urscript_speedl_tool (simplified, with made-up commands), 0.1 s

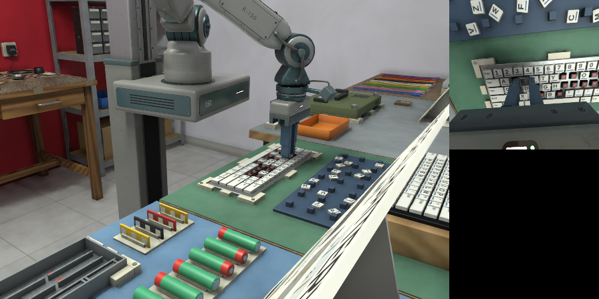R 149 292 825, 1 100 0, -58 0 -82, 15. Base. Camera 324, 0 33 94, 100 -1 0

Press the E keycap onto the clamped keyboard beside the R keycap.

speedl(in_tool([0.000, 0.000, 0.013, 0.00, 0.00, 0.00]), a=5)
rq_move(236)
set_base([0.000, 0.000, 0.00])
